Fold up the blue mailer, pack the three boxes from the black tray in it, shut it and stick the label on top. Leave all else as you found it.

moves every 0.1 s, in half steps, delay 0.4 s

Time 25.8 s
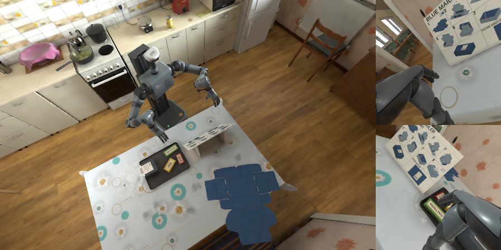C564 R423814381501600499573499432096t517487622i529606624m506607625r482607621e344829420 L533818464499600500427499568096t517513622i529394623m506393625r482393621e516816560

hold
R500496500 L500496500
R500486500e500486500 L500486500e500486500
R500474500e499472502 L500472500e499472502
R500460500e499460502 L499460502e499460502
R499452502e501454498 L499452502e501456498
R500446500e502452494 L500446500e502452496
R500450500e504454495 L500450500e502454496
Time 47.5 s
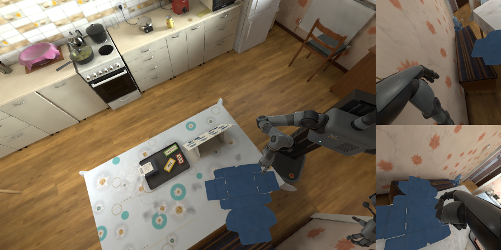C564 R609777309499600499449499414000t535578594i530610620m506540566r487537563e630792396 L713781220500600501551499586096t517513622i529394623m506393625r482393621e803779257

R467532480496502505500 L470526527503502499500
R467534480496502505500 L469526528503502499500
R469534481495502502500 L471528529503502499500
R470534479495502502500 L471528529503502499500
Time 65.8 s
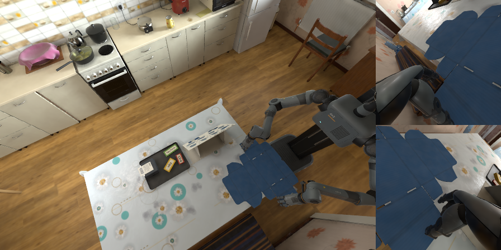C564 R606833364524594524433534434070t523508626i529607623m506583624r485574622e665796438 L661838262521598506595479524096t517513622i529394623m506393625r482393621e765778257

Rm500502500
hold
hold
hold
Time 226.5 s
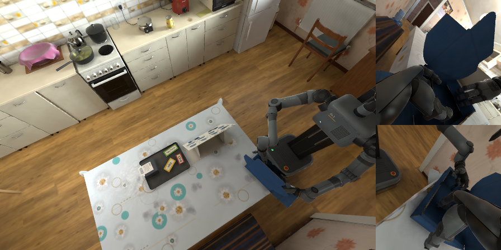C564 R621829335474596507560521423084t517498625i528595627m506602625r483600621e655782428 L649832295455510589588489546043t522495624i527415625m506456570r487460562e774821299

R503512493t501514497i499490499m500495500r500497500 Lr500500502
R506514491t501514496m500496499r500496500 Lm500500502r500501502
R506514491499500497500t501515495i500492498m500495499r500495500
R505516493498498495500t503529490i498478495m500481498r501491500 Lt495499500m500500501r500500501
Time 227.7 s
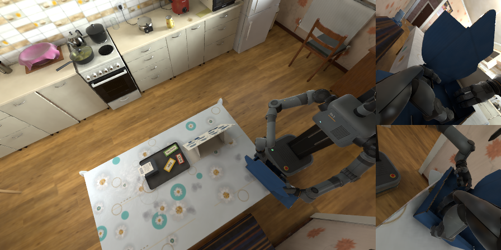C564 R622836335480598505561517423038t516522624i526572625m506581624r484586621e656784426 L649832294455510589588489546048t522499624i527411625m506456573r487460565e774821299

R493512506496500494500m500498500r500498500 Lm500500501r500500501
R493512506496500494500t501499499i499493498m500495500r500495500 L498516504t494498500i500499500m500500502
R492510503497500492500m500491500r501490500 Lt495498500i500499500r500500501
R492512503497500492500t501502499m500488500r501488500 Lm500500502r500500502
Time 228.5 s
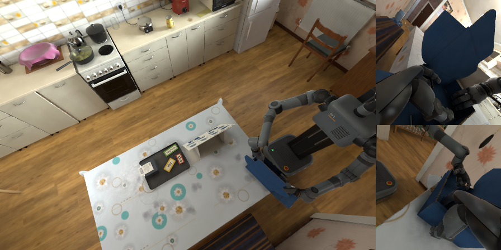C564 R620841336493600498563503423036t517522624i526572625m506577624r484580621e657787425 L649832294455510589588489546049t522499623i527411625m506456572r487459563e774821299

R494506504t502520492i499486496m500494498
R494504504t502516493i499489496
R495504502t502517493i499487496m500493499r500499500
Rt502515495m500494500r500495500
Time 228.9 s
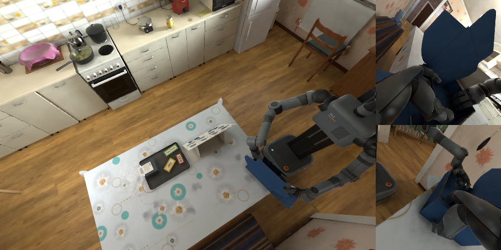C564 R620842337495600496564500423024t518532622i525568624m506578624r485571621e658788425 L649832295455510589588489546050t522499623i527410625m506456573r487459565e774821299

Ri499485496m500495500r501494500 Lr500500501
R498504499t502516493i499483494m500496499r501494500
Rt502517493i499482494m500496500r500495500
Rt502518492
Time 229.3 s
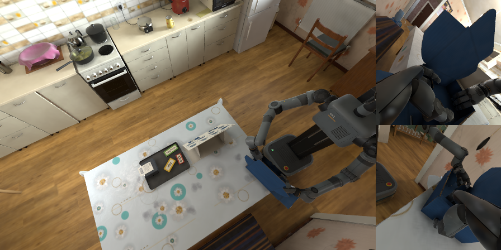C564 R619843338495600495564500423008t518542619i525562623m506571622r485571621e658788425 L649832295455511589588490546050t522500623i527410625m506456573r487459565e774821299

Ri498481493m500498500r500495499
Rt503520491i498480492m500497499
hold
hold
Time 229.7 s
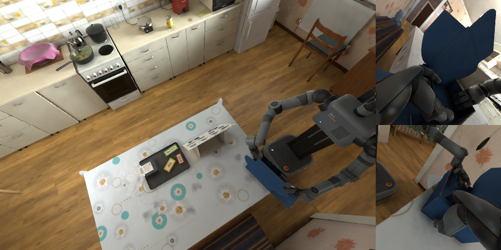C564 R619843338495600495564500423004t517542620i525562624m506564622r486563621e658788425 L649832295455511589588490546050t522499623i527410625m506456573r487459566e774821299

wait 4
R496504500
R496502500
R496498500
R496496500
R496494500
hold
R497496501i498479492m500497499r500495498
hold
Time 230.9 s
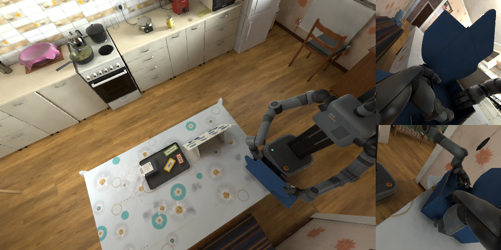C564 R619843338495600496564500423004t517542620i525562624m506563622r486563621e658788425 L649832294455510589588490546050t522499623i527410625m506456573r487459566e774821299

R496502500
R496506500
R498508499t504521491m500497499
R498508499
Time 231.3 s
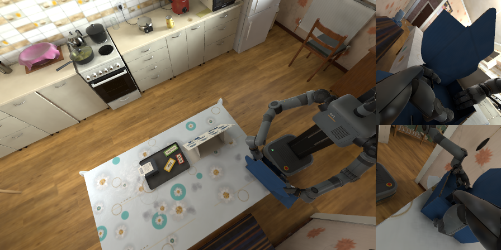C564 R619842338495600496564500423004t517542620i525561624m506563622r486562621e658787425 L649832294455510589588490546050t522499623i527410625m506456573r487459566e774821299

R498508499
hold
hold
Rt502511496i499489497m500498500r500498499
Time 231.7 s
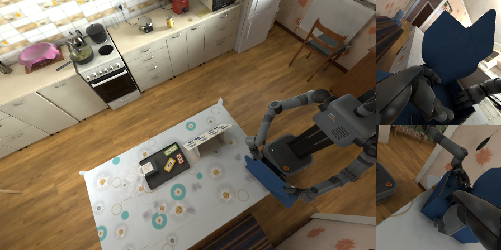C564 R618843338495600496564500423004t517541621i525561625m506563622r486562621e658787425 L649832295455511589588490546049t522499623i527411625m506456573r487459566e774821299

R498506499t500500499i500499500m500499500r500499500
R498506499499500502500t500499500i500501500m500501500r500501500
R498504499498500504500t500501500i500499500m500500499r500499500
R496500498495500507500t500501500i500500499m500501500r500501500
R495498496492500510500t500500499i500501500m500502500r500502500
R490496492487500516500t500498499i500503499m500503500r500504500
R487494490483500521500r500502500
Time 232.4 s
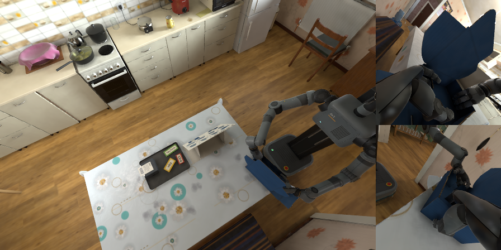C564 R619843338494600495564500423007t517539621i525562625m506563623r486563621e658788425 L649832295455510589588490546049t522499623i527411625m506456573r487459566e774821299

R486494488479500524500t500498500
R483494489476500527500t500499500
R484494487475500529500t499491503i500501500m500501502
R484496487476500527500t500493502m500503502r500498500
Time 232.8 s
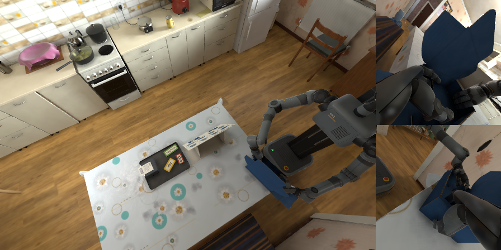C564 R617842337486598489564500423010t517538621i525565625m506565623r486565621e659789429 L649832295455510589588490546049t522499623i527411625m506456573r487459566e774821299

R482498486476500527500t500499501i500497500m500502501e517514526
R481500488476500527500t501507499i500494499m500500499r500498500
R483502489478500528500t501508498m500498499r500498499
R483500489478500528500t501508497i500494498r500498499
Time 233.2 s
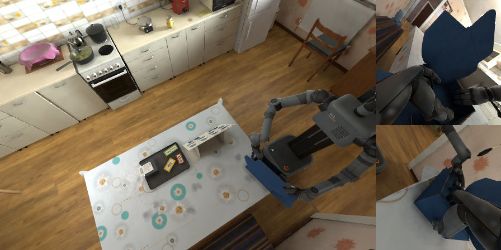C564 R614840335470592475564500423014t517537621i525567624m506567623r486566621e662793436 L649832295455510589588490546049t522499623i527411625m506456573r487459566e774821299

R485502490482500523500t501514494i499490497m500496499r500497499
R489502491487500516500t502521490i499485495m500494498r500496499
R494502493493500508500
Rt502519492i499486496m500495499r500495499
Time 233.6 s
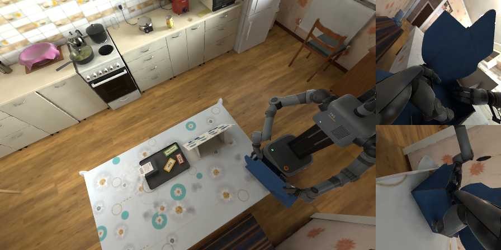C564 R610838331450576459564500423013t518537622i525565624m506568623r486564621e666796441 L649832295455510589588490546049t522499623i527411625m506456573r487459566e774821299

hold
R497502497t502520491i499486495m500495499
R497504497t503521491i499485495m500495499r500494498
Rt503521490
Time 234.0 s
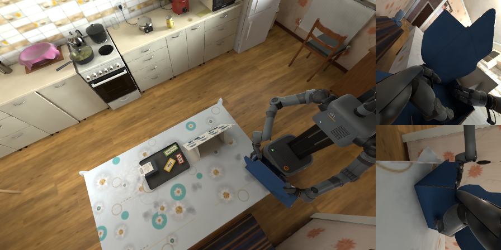C564 R608838330442565452564501423005t518542620i525562623m506564622r486563621e669799443 L649832295455511589588490546048t523498624i527410625m506456573r487459566e774821299

Rm500495498
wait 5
R498502499
R496500498
R496498498
R496494500
R496492500
Rt503522490i499484494m500494498
hold
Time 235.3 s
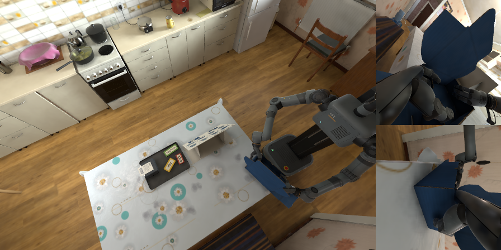C564 R608838330442565452564501423004t518541621i525561624m506562623r486562621e669799442 L649832295455510589588490546048t523498624i527410625m506456573r487459566e774821299

hold
R496500500
R496504500
R498508499
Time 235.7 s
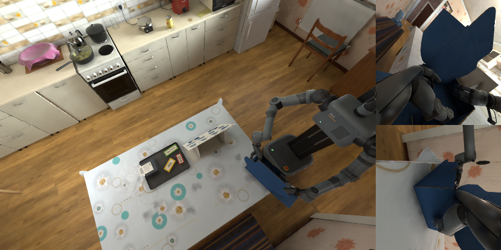C564 R608837329442565452564501423004t518542621i525561624m506563623r486563621e668799443 L649832294455510589588490546048t523498624i527410625m506456573r487459566e774821299

R498510499
R499508497 L502516501
hold
hold
R498508499t503520491i499486495
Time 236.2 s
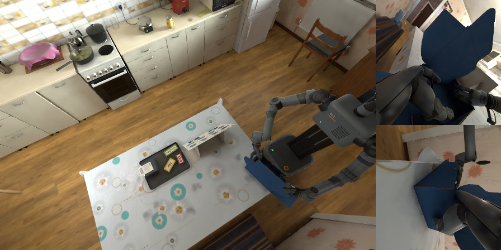C564 R608838330442565452564501423004t518542621i525561624m506562623r486562621e669799443 L649832294455511589588490546048t523497624i527410625m506456573r487459566e774821299

R498512499t502517493i499488496m500495498
R498518499t502514495i499489497m500496499r500495498
R498524499t502512495i499491497
R498530499t502511496m500497499r500496499
R498538499t502511496i500493498m500498499r500497499
R497542501i499492498r500498500
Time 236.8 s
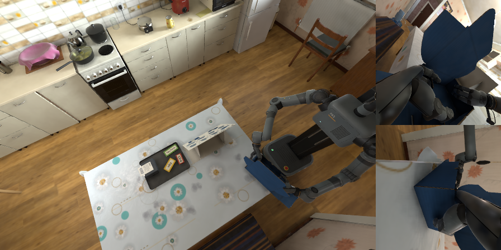C564 R608838329441565451564500423004t517541621i525561624m506562623r486562621e669799442 L649832295455510589588490546047t523497624i527410625m506456573r487459566e774821299

R497546501i499493498m500499500
R497548501t502511496
R497550503
R495552502r500498499
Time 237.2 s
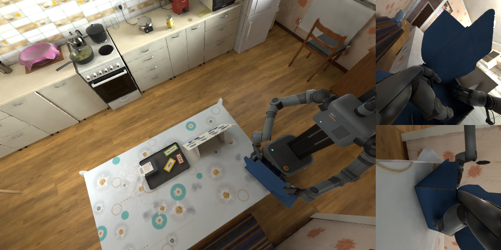C564 R608839329441565451564500423005t516540622i525560624m506561623r486561621e669799442 L649832295455510589588490546046t523496624i528410625m506456573r487459566e774821299

hold
hold
R495550502496498505500
hold
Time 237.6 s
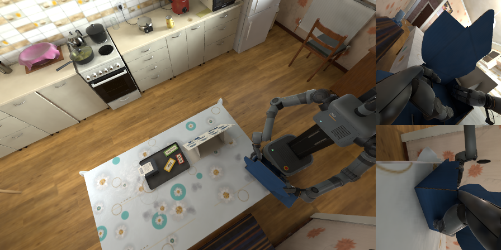C564 R608839329442566452563500423005t515539622i525559624m506561623r486561621e669799441 L649832295455510589588490546045t523495624i528410625m506456573r487459566e774821299

hold
R496548500t505519492i499490496m500497498
R496544500t506526488i499486494m500495498r500497499 L494514500
R494538498496494505500 L496512500
R493532495i499486494m500495498 L496510498
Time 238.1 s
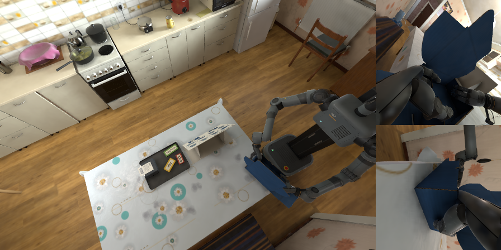C564 R608840329442567453563500422005t514539622i525559624m506561623r486561621e669799441 L650832295455510589588490546045t523495624i528410625m506456573r487459566e774821299

R492524493t506527487 L496506498
R491518490496494505500 L494504498
R492512488 Lt496502500
R495506491 L496504498
R496504494494496504500
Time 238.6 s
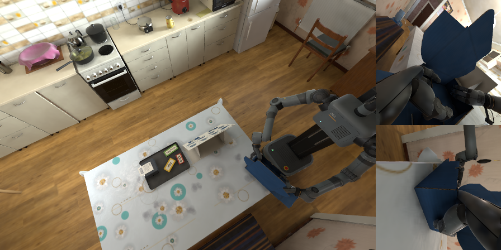C564 R608840329443567453564500423004t515539622i525559623m506560623r486561620e668799441 L650832295455510589588489546045t522495624i527410625m506456573r487459566e774821299

R498502495
R500502496497498503500
hold
hold
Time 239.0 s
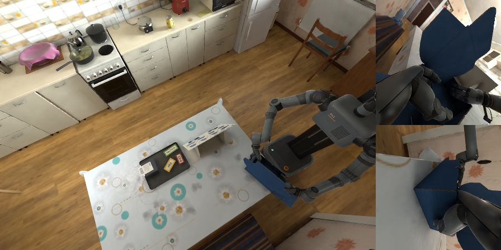C564 R607839327443566452565500424004t515539622i525559623m506560623r486561620e668799440 L649832295455510589588489546048t520498624i527411625m506456573r487459566e775821299

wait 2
R501506498
R500510500 L501506498
R500514500 L501508498
R500520500 L500510500
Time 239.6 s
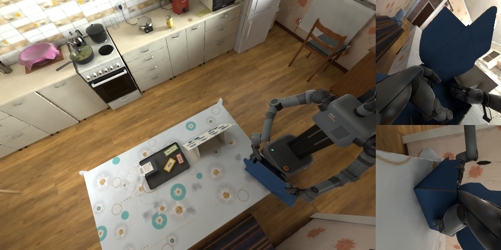C564 R607839327443566451566500425004t515539622i525559623m506560623r486561620e667799439 L649832295455510589588489546048t520498624i527411625m506456573r487459566e775821299

R500526500 L498512499
R500532500
R500536500
R500540500
R500544500
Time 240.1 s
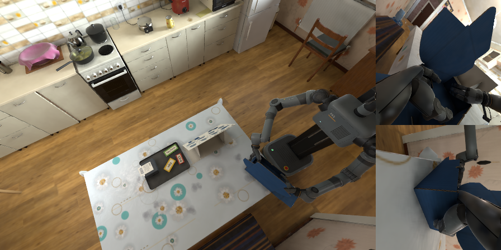C564 R607839327443566451566500425004t515539622i525559623m506560623r486561620e667799439 L649832295455510589588489546047t521498624i527411625m506456573r487459566e775821299

R500546500
hold
R499548502
hold
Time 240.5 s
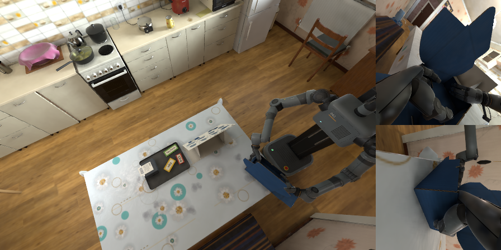C564 R607840327443566451565500424004t514539622i525558623m506560623r486561620e667799438 L649832295455510589588489546047t521497624i527411625m506456573r487459566e774821299

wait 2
R499544502t506522491i499489496m500497499 L494512498
R499540502t505518493i499491497m500498500r500498500 L494514498
R499530502t505516494i499493498m500499500
R499522502t505514495 L496516498
R498516499t505513496i500494498m500499500 L496516498
R498510499499498502500t504512496 L499516497
R498510499501498498500t503511496i500495498 L499516497
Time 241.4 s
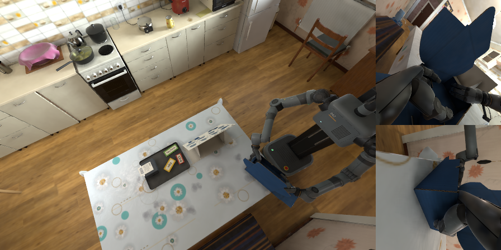C564 R607840327443566451565500424004t514539622i525558623m506560623r486561621e667799438 L649832295455510589588489546047t521497624i527411625m506456573r487459566e774821299

R497512497502498496500m500500499
R495514496504498495500t503511497
R495514496506500496500t503510497i500496499
R495518496507500494500m500500501
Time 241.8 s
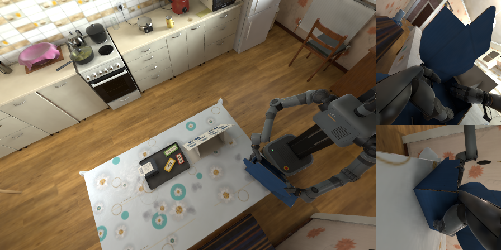C564 R607839327444567452566501425005t515538622i525559624m506561623r486561621e667798438 L649832295455510589588489546048t522498624i527411625m506456573r487459566e774821299

R495522496
R495526496504500495500
R496532498
R496538498
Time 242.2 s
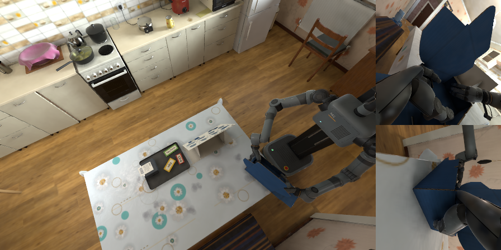C564 R607840327446570453566501425005t515538622i525559623m506561623r486561621e666797437 L649832295455511589588489546048t522498624i527411625m506456573r487459566e774821299

R496542498
R496546500
R496548500
R496548500
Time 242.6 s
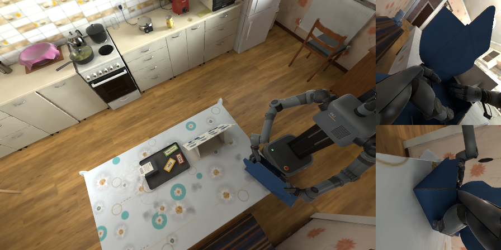C564 R607841326447572455566501425006t514538622i525559624m506561624r486561621e665797435 L649832295455511589588490546047t522497624i527411625m506456573r487459566e774821299

R496550500
hold
R495548502
R495548502495496502500
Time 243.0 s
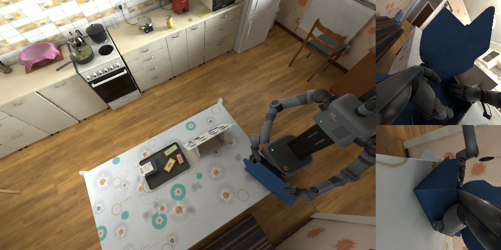C564 R607842326448573456565501424006t514537623i525558623m506561624r486560621e665797434 L650832295455510589588490546047t522496624i527410625m506456573r487459566e774821299

hold
hold
R495544502t505514495i500495498m500499499
R495540502t506524490i499490496m500496498r500497499 L494514498i500499500m500500501
R496534500t507529487i499487495m500495498r500496499 L494510498t494503500i500498500
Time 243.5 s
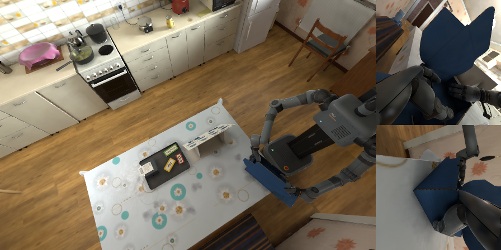C564 R607842326448574457565502424006t514537623i524558623m506561624r486560621e665797434 L650832295455510589588490546046t523496624i527410625m506456573r487459566e774821299

R496526500t505522491i499490496m500497499r500497499 L494506498i500497500m500500501r500500501
R496518500t502507498i500497499m500501500r500499500 L494504498t494503499m500500501
R496510500t500499500i500501500m500502500r500501500 L496500498t494503499
R496506500t500498500i500502500m500503500r500502500 L498498499i500499500
R496502500t500498500i500502500m500503501r500503500 L498496499t495502499
R495500502t500498500i500502500m500503501r500503500 L498496499t496502499
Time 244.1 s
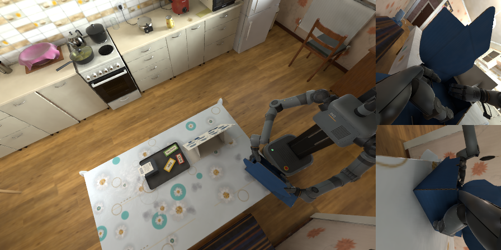C564 R607842326448574457565502424004t514537622i524557623m506559623r486559621e665797434 L649832295455510589588489546049t521498624i528409625m506456574r487459566e774821299

R497498503i500502500m500501500
R497498501i500501500m500499500 L500500500t498501500
Rt501497500i500501500m500499500r500502500 Lt499500500
Rt502496501i500502501m500501501
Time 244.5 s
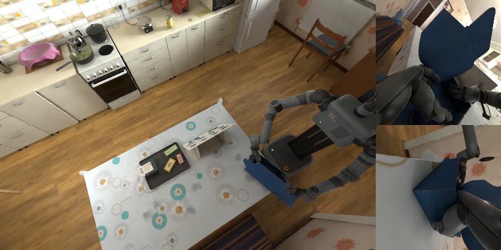C564 R607841326448574456566501425010t514534623i525560623m506562623r486561621e665797435 L649831295455510589588488546052t517500624i528407625m506456575r487459567e775821299

R499500502i500503501m500502501 Lt500499500
hold
Rt501499500i500501500 Lt501499501
R500502500
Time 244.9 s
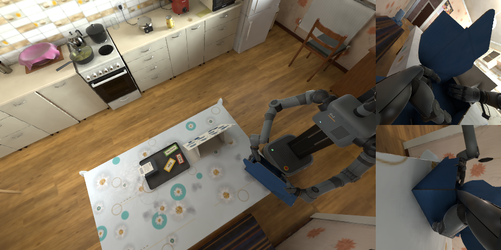C564 R606841326448573455566501425013t514533623i525561623m506563623r486564621e665797435 L649830295455510589588489546053t515501623i528407625m506456575r487459567e775821299

hold
hold
Lt500499500
L500500500
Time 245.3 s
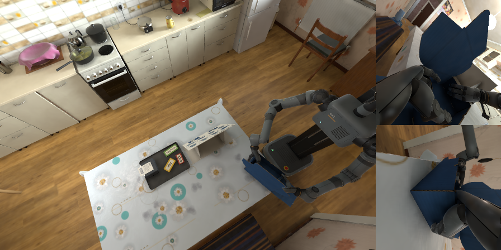C564 R606841326448572455566501425019t516529624i525565625m506564624r486565621e665797436 L649830295455510589588489546052t515501623i528407625m506456575r487459567e775821299

L501498503t501498500i500503500
R502500501 Lt500493501i499508501m500500498r500500498
Ri500499500 Lt500501500i500499500m500500499r500501500
Li500497500m500500501
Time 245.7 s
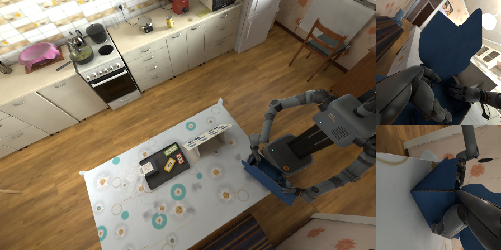C564 R606841326448572455566501425019t516529624i525565625m506564624r486565621e665797436 L649830295455510589588489546052t516501624i528407625m506456575r487459567e775821299

Lt499503499r500500501
Lt499502499m500500501
Ri500498500
hold
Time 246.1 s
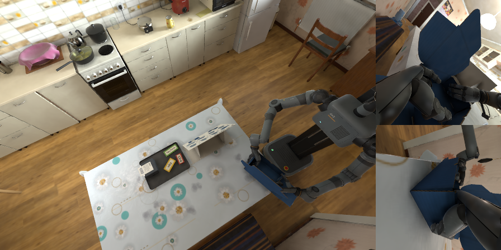C564 R606841326448572455566501425020t516528624i525565625m506564624r486565621e665797436 L649830295455510589588489546047t517497624i527412626m506456574r487460566e775821299

Lt499500500
hold
Rm500497500r500496500 Lt499499500
R500502500m500496500r500495500
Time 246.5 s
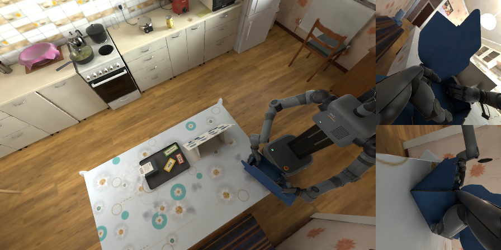C564 R606841326448572454566501425020t516528624i525565625m506564624r486565621e665797436 L649830295455510589588489546052t517501623i528408625m506456575r487460567e775821299

Rm500495500
Rt501503500i500498500m500500499r500496500 Lt499499500
Rt502516496i499492498m500498499r500497500
Rt503527490i499486495m500494497
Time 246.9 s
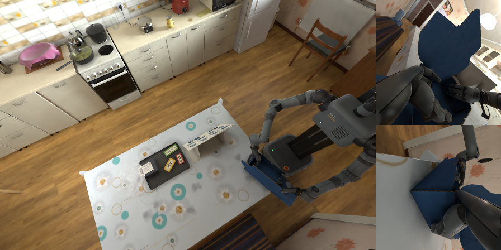C564 R606841326448572454566501425019t516528624i525564625m506563624r486563621e665797436 L649830295455510589588489546052t517501623i528408625m506456575r487460567e775821299

R500502500t504531487i499483493m500492497r500495498 Lt498499500
Rt503524489i499488495r501493497
Rt504525489i499488496m500494498
R500502500m500494498
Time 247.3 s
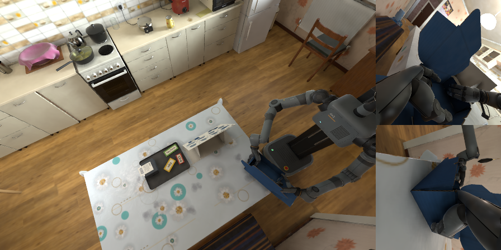C564 R606841326448572455566501425011t517533623i525561624m506561624r486559621e665797436 L649830295455510589588489546052t517500623i528408625m506456575r487460567e775821299

hold
R500502500
hold
Ri499489495 Lt499498501
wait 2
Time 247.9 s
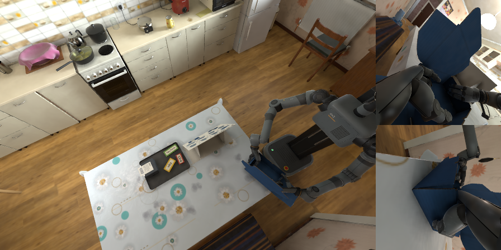C564 R606841326448573455566501425004t516536622i524556623m506558623r486558621e665797436 L649830295455510589588489546052t517500623i528408625m506456575r487460567e775821299

hold
Lt499498500
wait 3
R500504500t503524490i499491496 Lt498499499
R500508500t503521492i499492497
R500514500t503519493i500494498m500496498
R500520500t503517493r500495498
R500526500t503517494i500495498 Lt499500500
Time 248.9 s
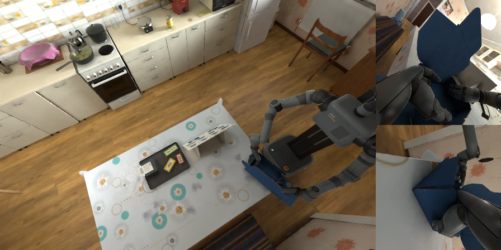C564 R606841326448573455566501425004t516536622i524556623m506557623r486558621e665797436 L649830295455510589588489546051t517500624i528408625m506456575r487460567e775821299

R500532500t503516494 L498502499
R499534502i500494497m500498499r500498500
R499538502i500494498 Lt499501500
R499540502
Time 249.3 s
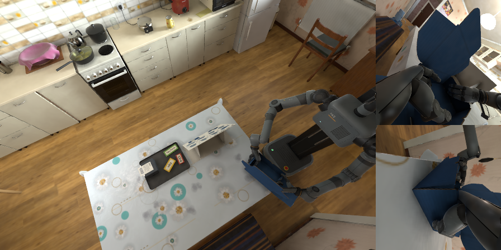C564 R606841326447572455566501425004t516536622i524556623m506557623r486558620e665797435 L650830295455510589588489546050t516499623i528408625m506456575r487460567e775821299

R499542502
R499544502t504516495r500497499 Lt500501501
hold
hold
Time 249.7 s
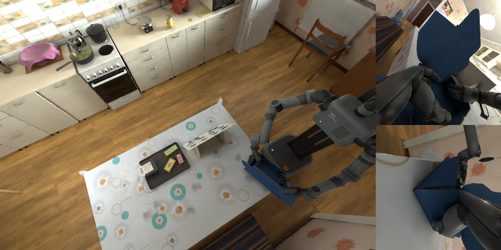C564 R606842326447573456565501424004t515536622i524556623m506557623r486558621e665797435 L650830295455510589588489546051t516499623i528408625m506456575r487460567e775821299

Ri500495498 Lt501500500
hold
hold
R497538501
